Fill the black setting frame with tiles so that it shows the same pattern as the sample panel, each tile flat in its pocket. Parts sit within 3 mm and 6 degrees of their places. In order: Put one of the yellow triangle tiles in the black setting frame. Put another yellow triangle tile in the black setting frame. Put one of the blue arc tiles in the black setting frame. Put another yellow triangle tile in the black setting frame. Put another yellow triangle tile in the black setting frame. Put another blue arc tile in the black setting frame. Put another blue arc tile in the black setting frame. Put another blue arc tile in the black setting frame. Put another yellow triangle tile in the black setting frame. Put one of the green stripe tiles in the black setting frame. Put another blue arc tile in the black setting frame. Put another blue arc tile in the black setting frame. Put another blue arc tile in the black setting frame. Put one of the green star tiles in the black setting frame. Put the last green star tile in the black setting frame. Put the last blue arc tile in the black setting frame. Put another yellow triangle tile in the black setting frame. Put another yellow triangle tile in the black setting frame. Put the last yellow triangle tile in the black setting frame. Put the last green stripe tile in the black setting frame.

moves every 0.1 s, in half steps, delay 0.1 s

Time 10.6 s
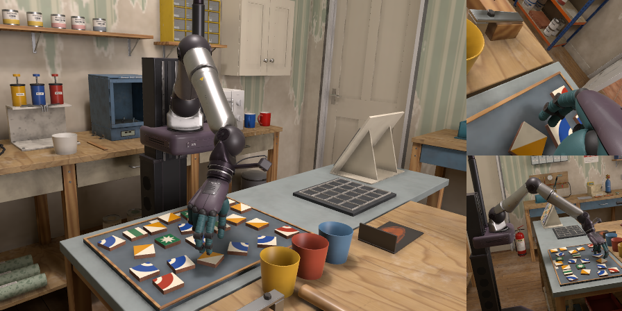C515 R491601444500600500460500409064t515507624i524586625m506587625r490540566l479539560e472496537

R499498504
R499496504
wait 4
R496498498
R495498493498498502500
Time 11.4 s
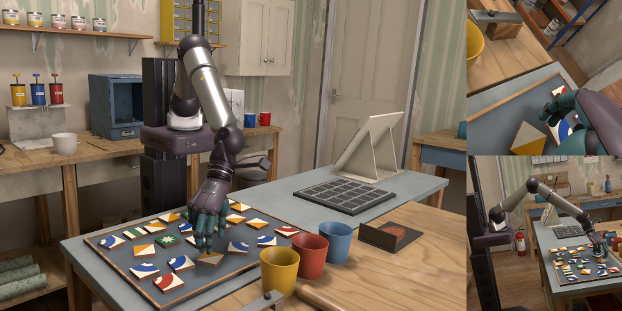C515 R491600444500600500460500409064t515507624i524586625m506587625r490540566l479539560e472496537

R491500489
R491500489
R493500491
R497498496
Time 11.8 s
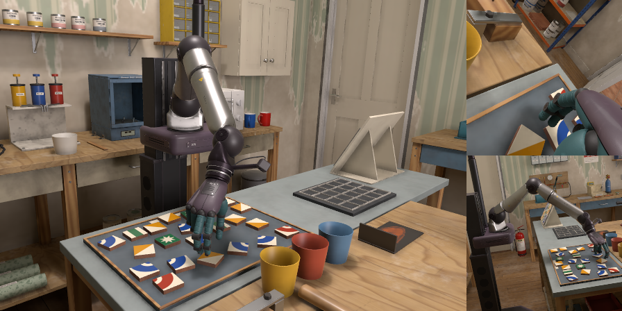C515 R490601442499600499460499408064t515507624i524586625m506587625r490540566l479539560e472497536

hold
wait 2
R500500502
R500506502
R502510502500500498500e495510493
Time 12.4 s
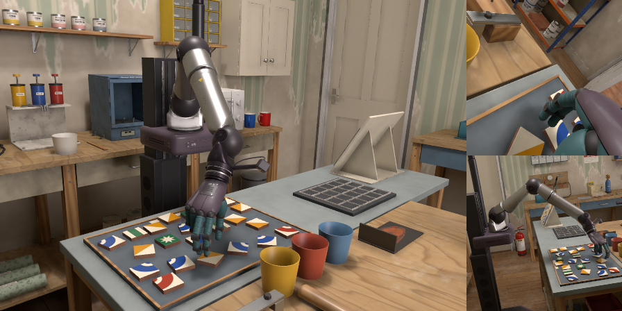C515 R490601442499600499460498408064t515507624i524586625m506587625r490540566l479539560e472497536

R502514502
R502514502
R500514502
R500514502
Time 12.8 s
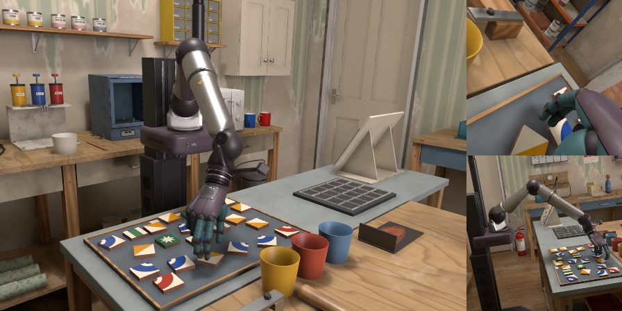C515 R490603442500600499460499408064t515507624i524586625m506587625r490540566l479539560e471498535

R500514502
R500514502
R500512502
R500512502
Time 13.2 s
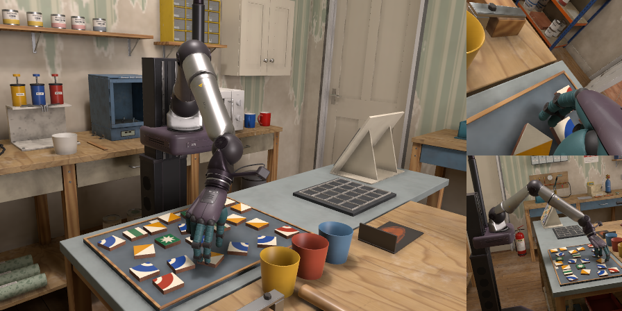C515 R490605442500600499460499408064t515507624i524586625m506587625r490540566l479539560e472500534

R500512502
R500512502
R500510502
R500510502
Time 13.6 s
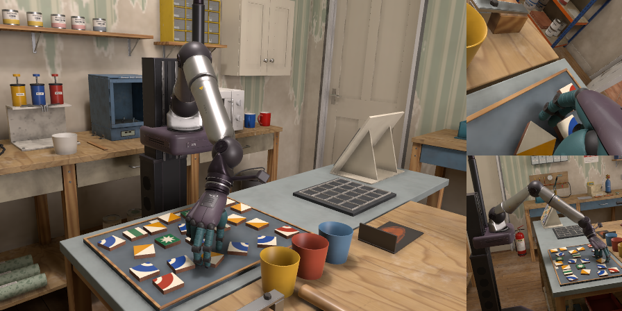C515 R490608442500600499460499408064t515507624i524586625m506587625r490540566l479539560e472501534

R500510502
R498510502
R498510502
R500498502
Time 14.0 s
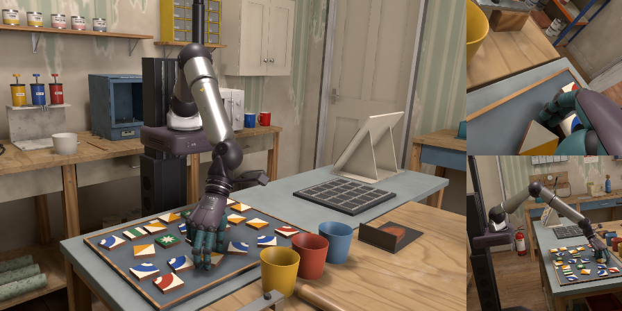C515 R490609442500600499460499408064t515507624i524586625m506587625r490540566l479539560e473502533

R499498504
hold
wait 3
Rt500508500i500492500m500492500
Rt500512500i500488500m500488500
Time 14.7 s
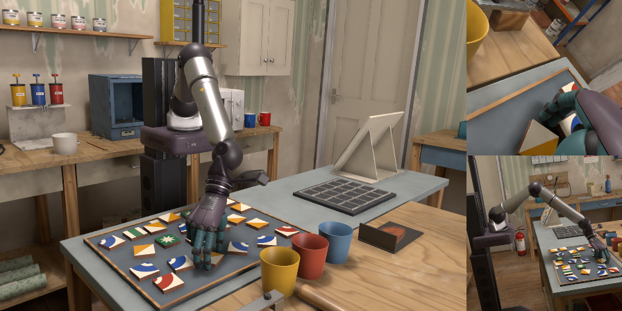C515 R490609442500600499460499408064t515507624i524586625m506587625r490540566l479539560e473502534

Ri500488500m500488500
Rt500509500i500495500m500495500
Rt500499500i500499500
Rt500504499i500498499m500498499l500500499
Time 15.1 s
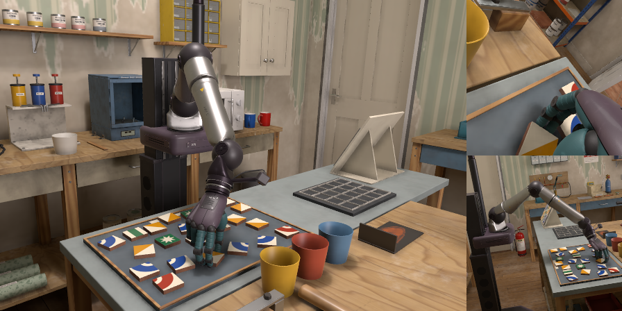C515 R490609442500600499460499408045t515515625i524575626m506576626r490540566l479539560e473502534

Rt500508498i499496499m500496498r500500497l501500497
Rt501512498i499495499m500495498
Rt501511499m500496499r500500497l501501497
Rt501511499i500494500m500494500r500500497l501500497
R500494502m500494499r500500497l500500498
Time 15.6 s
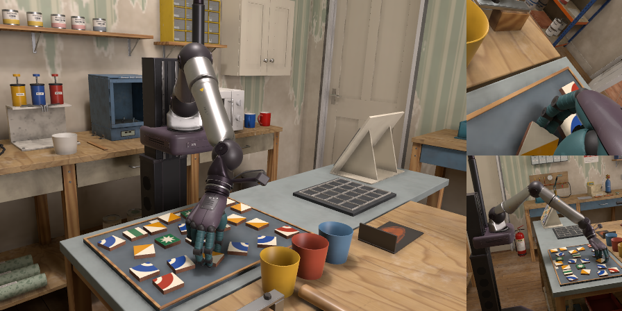C515 R490609442500600499460499408043t515517624i524575625m506575625r490540563l479540556e473502534

R500480502r500500497l500500498
R505464507i499494499r500500497l500500498
R520448521500496500500
R539444541500492502500r499501498l500501498
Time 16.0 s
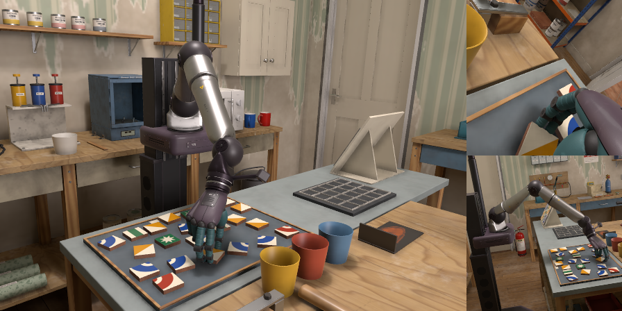C515 R491606442500600499460499408043t515516624i524574626m507574625r491540559l479540554e473501534

R572454570500486502500
R597468593499480504500e546444550
R615484611499474504500t501512498r500501499l500501499e556448554
R624492621499468506500e561452556
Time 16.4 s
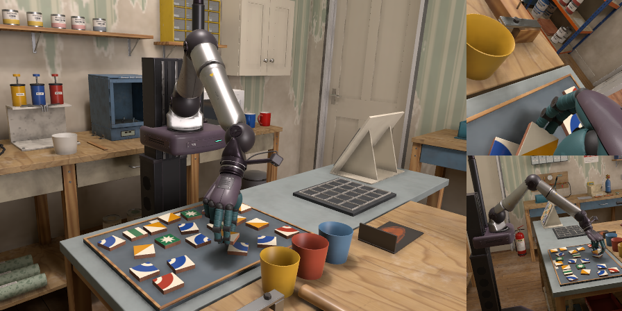C515 R501599452499600499468498405043t515516624i524574626m507574625r490541557l479541552e477492540

R627496625499464506500e563458558
R627498625497460506500r500502499e563464560
R627498625497458506500e561468560
R625500625497456506500e557474558
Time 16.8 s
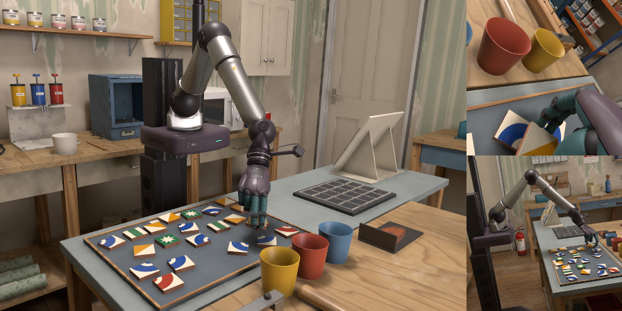C515 R521599471496600497487496401042t515517624i524574626m507574625r490542556l478541551e486485550

R627500625497454506500e555478557
R627500625498452504500e551482555
R627500625496452503500e550488553
R625498625496452503500
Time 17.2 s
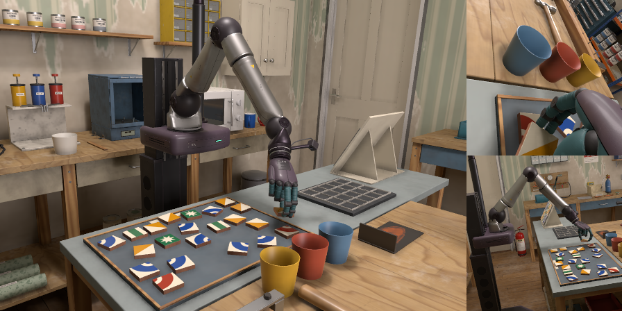C515 R541599491494600494512494401042t515517624i524574626m507574625r490543556l478541551e495481559

R625500625496452503500
R625500627496454503500
R625500625496456503500
R625498625494458503500
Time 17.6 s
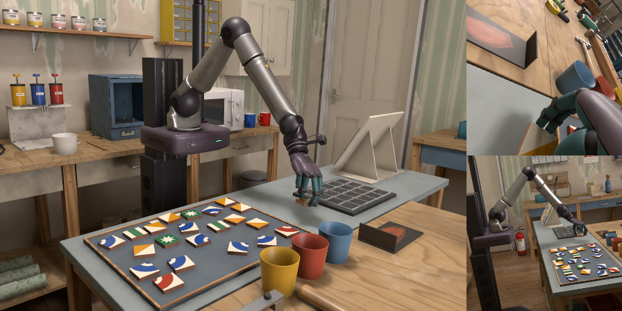C515 R561599510494599489536492407042t515517624i524574626m507574625r490543556l478541551e503480567

R625498625494460503500e546514534
R625500625496462501500
R623502623496466501500
R616504618496470499500
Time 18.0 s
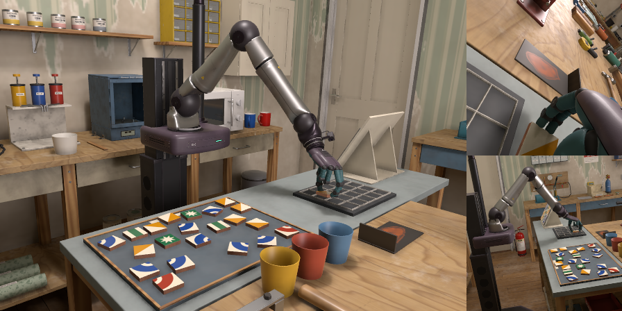C515 R581599530495599485556490418042t515517624i524574626m507574625r490543556l478541551e510482573

R598510599496476499500
R573512574498484500500
R541510544
hold
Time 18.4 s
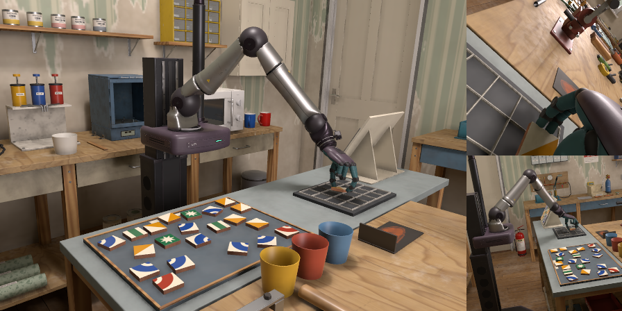C515 R596601545497598483566489425042t515517624i524574626m507574625r490543556l478541551e518486578

hold
R499498504
hold
hold
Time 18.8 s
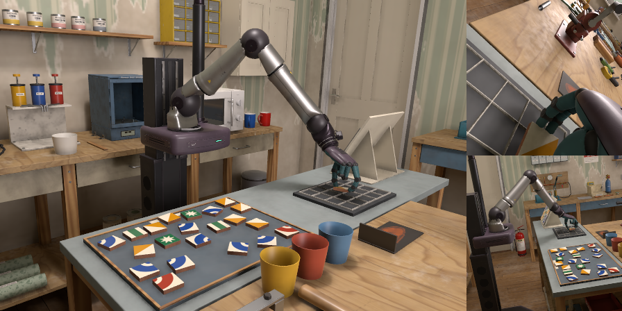C515 R597601546497598483566489426042t515517624i524574626m507574625r490543556l478541551e519487579

Rt500512499
hold
R496498498
hold
R495498495
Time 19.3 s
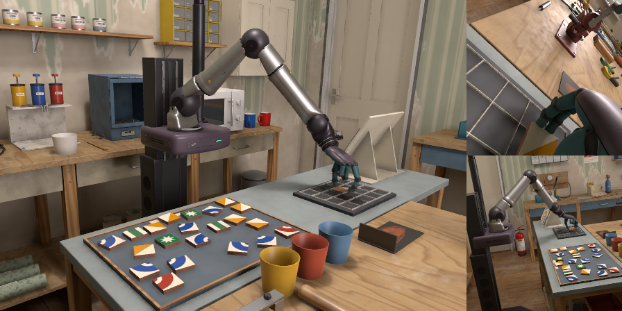C515 R597601546497598483566489426043t515516625i524574626m507574625r490543556l478541551e519487579

R496498498
hold
hold
R502504498500502498500
R504510499498504498500
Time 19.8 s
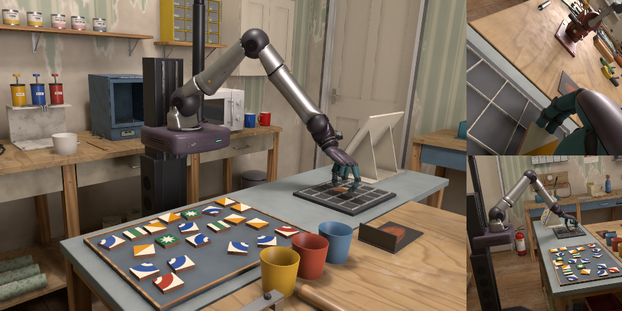C515 R597601546497598483566489426042t515517625i524574626m507574625r490543556l478541551e519487579

R504516497
R502518498
R500518500
R498514502
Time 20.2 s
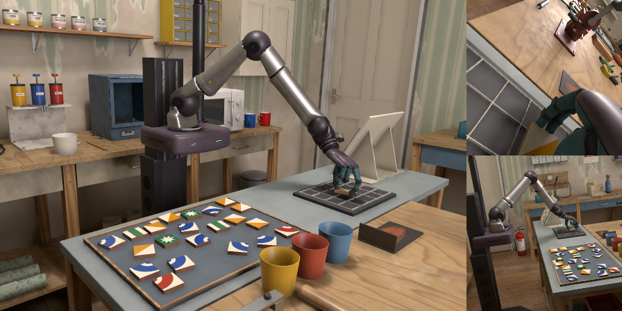C515 R598604545497598482565488425042t515517625i524574626m507574625r490543556l478541551e521489579

R498510504500500498500
R497506506502500498500
R496506501513500496500
R496504498523500495500t500509498i500496499m499496499
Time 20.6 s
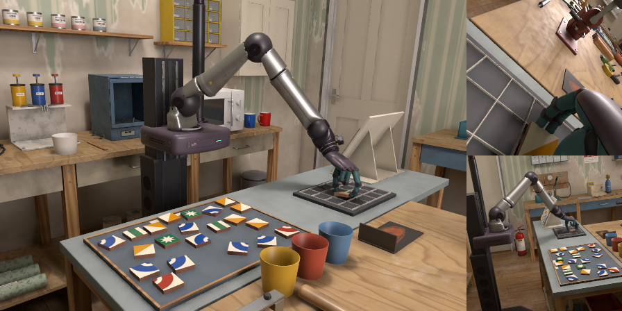C515 R598606546498598483565488425042t515517625i524574626m507574625r490543556l478541551e522490579

R495502493523500495500t500503500i500499500m500499500
Rt500499500i500501500m500501500
Rt500497500i500503500m500503500
Rt500495500i500505500m500505500
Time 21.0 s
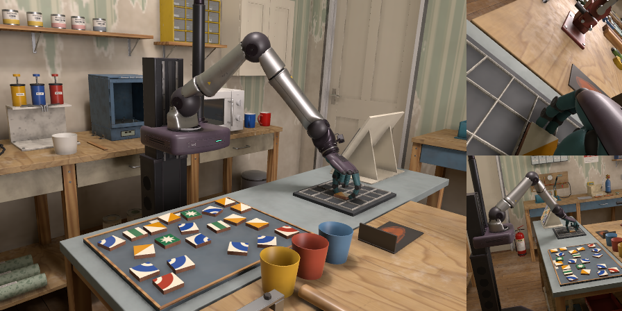C515 R598607546500600493564495424045t515515625i524575626m506575625r490543556l478541551e519490575

Rt500495500i500507500m500506500r500498504l500499502
Rt500498500i500505500r500499504l501498505
Rr500498507l500499504
hold
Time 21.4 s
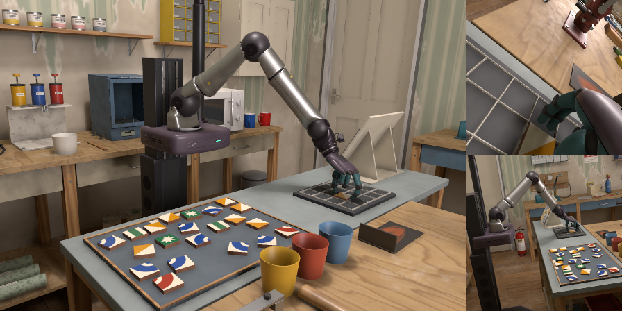C515 R598607546500600494565495424056t515511625i524582626m506581625r490541559l478540554e519490575

Rt500501500r500501503l500500502
Rr500500502
Rr500500502
Rl500500502
hold
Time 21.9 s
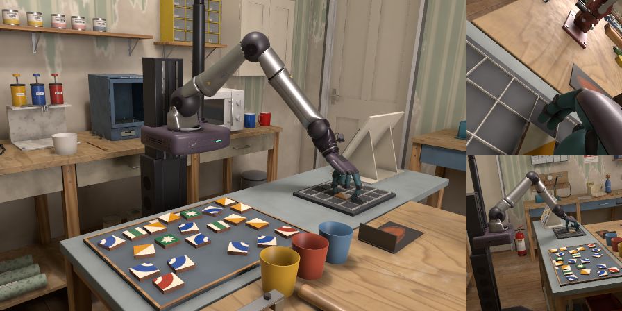C515 R598607546500600494565495424055t515512625i524582626m506582625r490541565l478540558e519490575

hold
R498482500
R490466497500502500500l501499501
R462454483500510498500e465466493
R426454464500520500500e452454494
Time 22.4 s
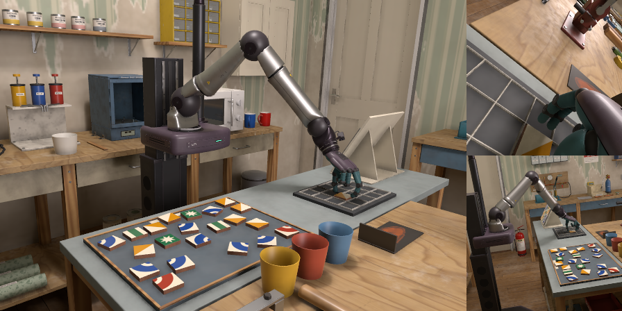C515 R598604545500600494564495423055t515512625i524582626m506582625r490541565l479539559e518489575

R388466443502534500500
R362480430502548500500
R348492426502558500500
R344496426502566498500
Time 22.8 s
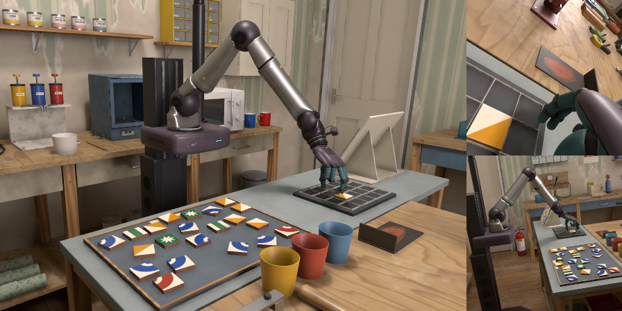C515 R582599537499600495549496413055t515512625i524582626m506582625r490541566l479539560e511482574

R348498426502570498500
R352498427502572498500e464482483
R356498429502572500500e464488479
R356498429502572500500e465490475
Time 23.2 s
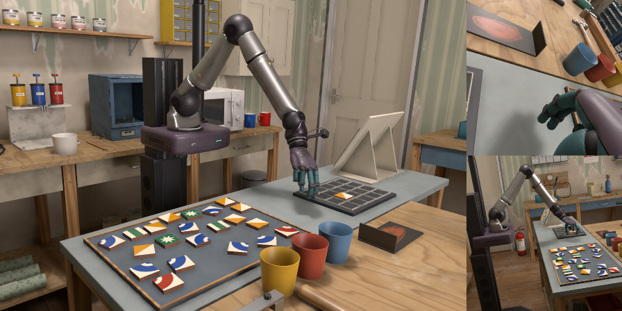C515 R559599525499600497514497401055t515512625i524582626m506582625r490541566l479539560e505477574

R356498429502572500500e467494476
R354498429502572498500e465496473
R348498426502572498500e464498469
R344500426502570498500e462500465
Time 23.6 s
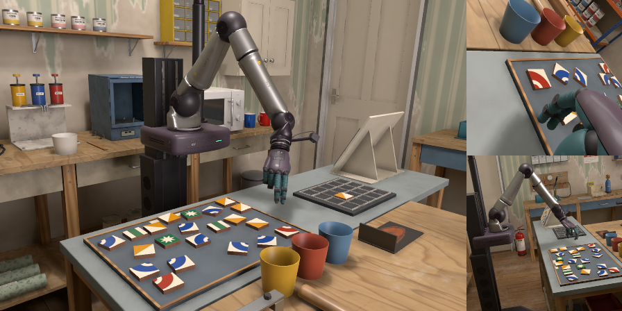C515 R536599514499600498475498403055t515512625i524582626m506582625r490541566l479539560e499475570

R344506426500562500500e463504461
R352514429500554500500
R380522444500538500500
R416526461500524500500
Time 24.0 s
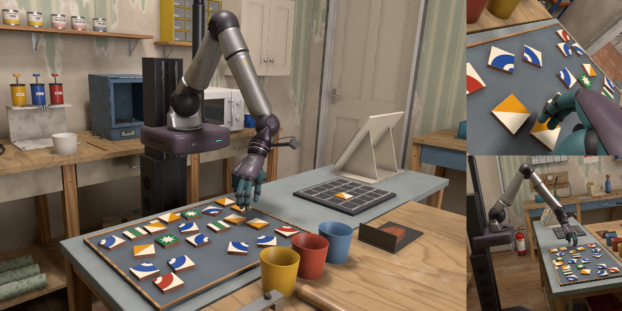C515 R513600502499600499444499417055t515512625i524582626m506582625r490541566l479539560e493476564

R452522480500512500500
hold
R492504497
hold
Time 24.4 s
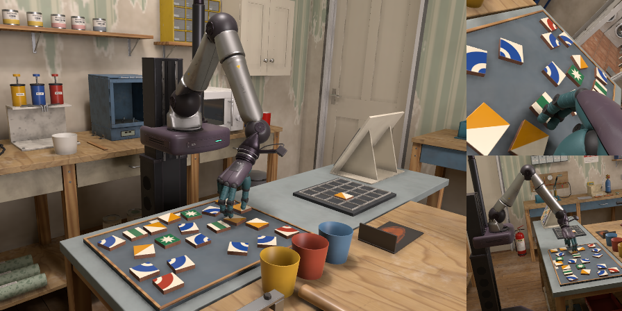C515 R505603498499600500438499421055t515512625i524582626m506582625r490541566l479539560e492478560

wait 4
R500500502
hold
hold
R499500496
R497500492498498498500
R495504491
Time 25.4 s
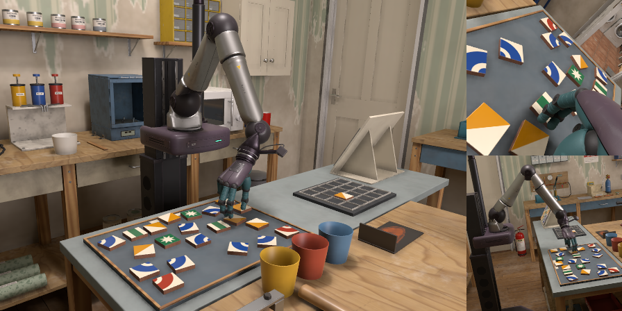C515 R505604498499600500438499421055t515512625i524582626m506582625r490541566l479539560e492478560

R495508493
R496516498
R498522500t500501500i500499500m500499500
R500526500t501506500i500497500m500497500r500500499l500500499
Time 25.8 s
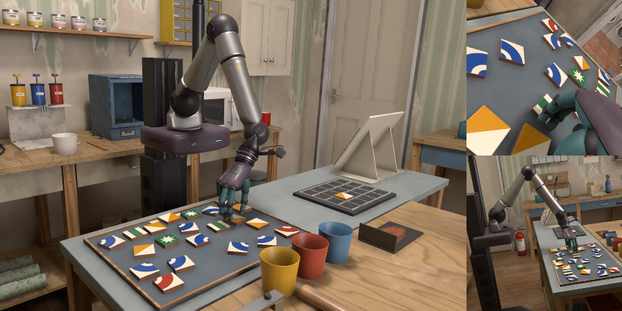C515 R505605496500600499439499421055t515512625i524582626m506582625r490541566l479539560e492479559

R498524500t500505500i500495500m500495500r500500501l500501500
R498518500t500504500i500495500m500495500
Rt500504500i500495500m500495500
Ri500495500m500495500
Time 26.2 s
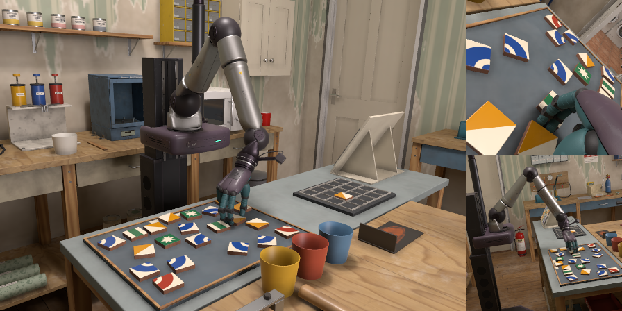C515 R505609496500600499439499421046t515516625i524578626m506577625r490541566l479539560e494481558

Ri500499500m500499500r500500499l500499500
Rt501508499i499498499m500498499r500500497l500500498
R498500502t501512498i499496499m500496498
R498486502r500500497l501500497
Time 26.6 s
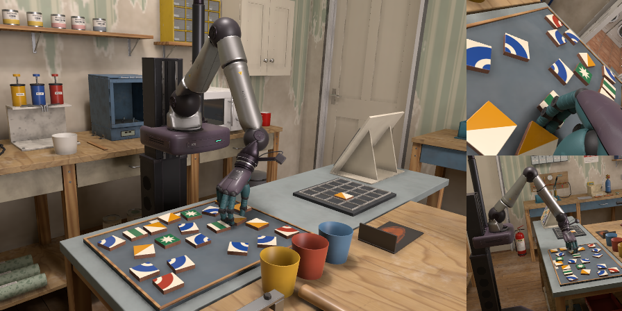C515 R505609496500600499439499421044t515517625i523576625m506576625r490541564l479539559e494481558

R501468504t501512498i500494499m500494499r500500497l501501497
R518450516498496500500
R542440534498490500500r500500497l500500498e487462537
R579450561498480500500r500500497l500500498e502468545
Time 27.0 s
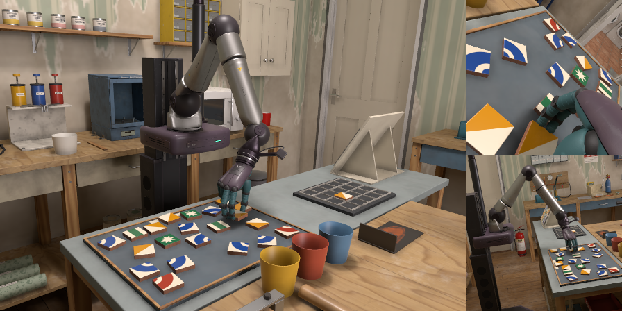C515 R507604497500600499440499420043t515518624i524575625m506575625r490541561l479540555e493479560

R613466581496468499500e520476549
R635484598496456499500t501512498r500501497l500501498
R646492605494448497500
R647498612495442495500
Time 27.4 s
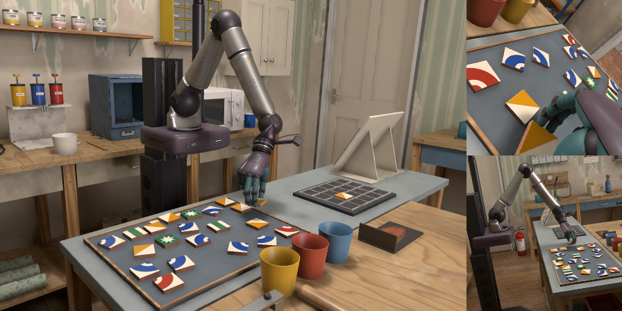C515 R524599509500600497454497411042t515518624i524575625m506575625r491541558l479541553e495475567

R647498612495438495500r499501499l500501498e542498550
R647500612495434493500e539502543
R647500612495432493500e537506539
R647500610495430491500
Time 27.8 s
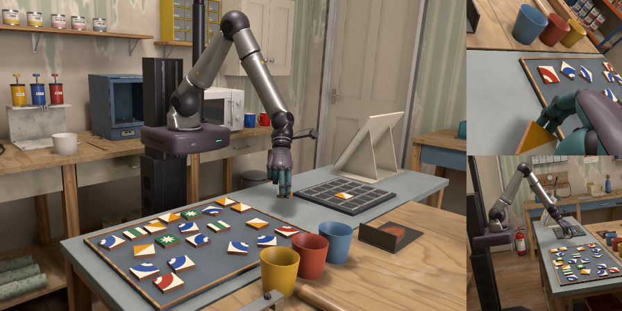C515 R547599527504600494486495401042t515518624i524575625m507575625r490542556l478542551e502474575

R647500610495430491500
R647498610497430492500
R647498610497432492500
R647498610497434492500
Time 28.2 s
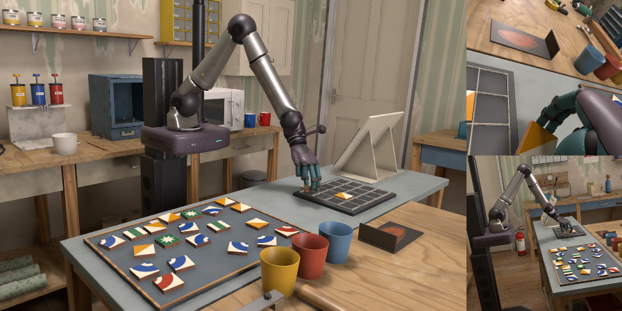C515 R571599544510599495523493403042t515518624i524575625m507575625r490542556l478542551e508476581

R648500608499438492500
R648502608499446492500
R642506605501452492500
R618512588501464494500
